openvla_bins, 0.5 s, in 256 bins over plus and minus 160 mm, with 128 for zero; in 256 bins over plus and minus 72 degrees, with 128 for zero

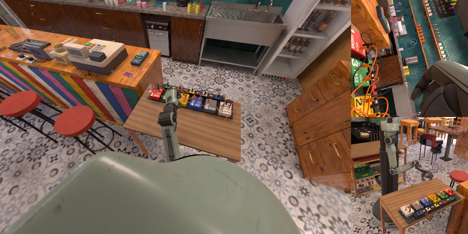R 21 -120 778, 52 -10 85, -36 -93 11, 23, tips 22 27 128, 22 86 130, 7 53 90, -14 48 80. Base. Head 38 57. Camera 772, 0 -55 -83

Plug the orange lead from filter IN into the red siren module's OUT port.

128 129 127 128 128 128 52 128 128 128 128 128 128 128 128 128 128 128 128 128 128 128 128 128
